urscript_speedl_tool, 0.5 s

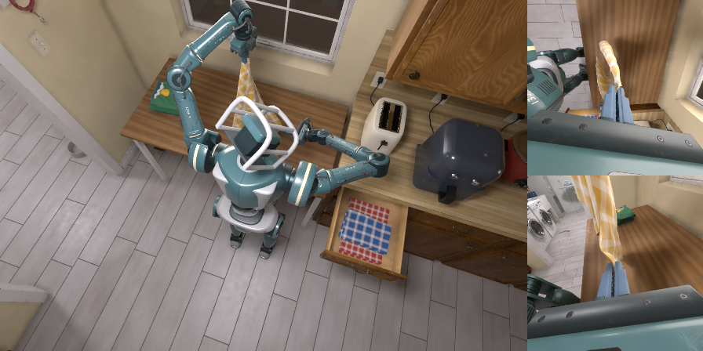R 135 1223 822, -85 35 40, 41 -4 91, 2. L -57 829 897, 2 100 7, 54 -7 84, 2. Base. Camera 2278, 2 91 42, 100 -2 0

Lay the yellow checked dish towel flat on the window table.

speedl(in_tool([0.038, 0.007, -0.041, 0.22, -0.23, -0.11]), a=5) # right
rq_move(255) # right
speedl(in_tool([0.058, -0.017, 0.012, -0.03, -0.03, 0.64]), a=5) # left
rq_move(254) # left
set_base([0.000, 0.000, 0.000])
